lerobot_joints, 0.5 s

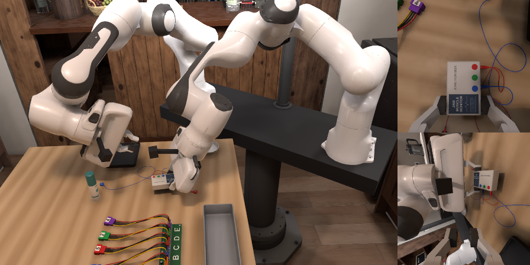R joints 7 49 2 68 46 101 -41, 671 -103 139, -59 64 -49, 34 -36 -87, 18. L joints -91 -60 117 111 105 42 105, 638 11 37, 39 -37 -84, -68 -74 1, 45. Camera 1172 545 673, -66 -53 -54, -60 80 -4
{"right_j1.pos": 7.3, "right_j2.pos": 49.4, "right_j3.pos": 2.1, "right_j4.pos": 68.2, "right_j5.pos": 46.2, "right_j6.pos": 101.0, "right_j7.pos": -41.0, "right_grip.pos": 22, "left_j1.pos": -90.7, "left_j2.pos": -59.7, "left_j3.pos": 116.6, "left_j4.pos": 110.8, "left_j5.pos": 105.0, "left_j6.pos": 42.1, "left_j7.pos": 104.8, "left_grip.pos": 56}

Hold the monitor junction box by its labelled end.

{"right_j1.pos": 7.3, "right_j2.pos": 49.4, "right_j3.pos": 2.1, "right_j4.pos": 68.2, "right_j5.pos": 46.2, "right_j6.pos": 101.1, "right_j7.pos": -41.0, "right_grip.pos": 22, "left_j1.pos": -92.3, "left_j2.pos": -61.9, "left_j3.pos": 117.8, "left_j4.pos": 108.8, "left_j5.pos": 102.6, "left_j6.pos": 42.8, "left_j7.pos": 107.6, "left_grip.pos": 75}
